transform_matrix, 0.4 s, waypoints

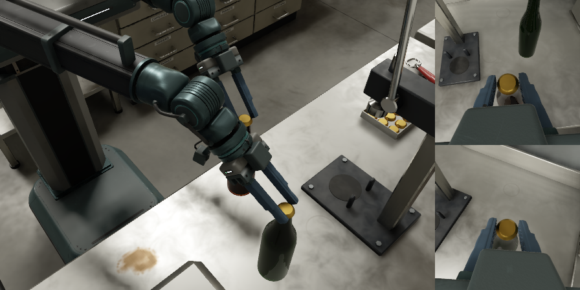R 882 121 251, 67 24 -70, 34 -94 0, 32. L 675 212 251, 71 -4 -70, -7 -100 0, 33. Camera 1093 -203 857, -50 41 -76, 64 77 -1
right matrix: 0.660 0.339 0.671 0.882 0.237 -0.941 0.242 0.121 0.713 -0.001 -0.701 0.251; gripper: 0.032
left matrix: 0.698 -0.065 0.713 0.675 -0.048 -0.998 -0.044 0.212 0.714 -0.003 -0.700 0.251; gripper: 0.033

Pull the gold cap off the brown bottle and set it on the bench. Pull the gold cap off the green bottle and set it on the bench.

right matrix: 0.602 0.339 0.723 0.880 0.217 -0.941 0.261 0.121 0.768 0.000 -0.640 0.265; gripper: 0.000
left matrix: 0.645 -0.065 0.761 0.673 -0.044 -0.998 -0.047 0.212 0.762 -0.003 -0.647 0.264; gripper: 0.024
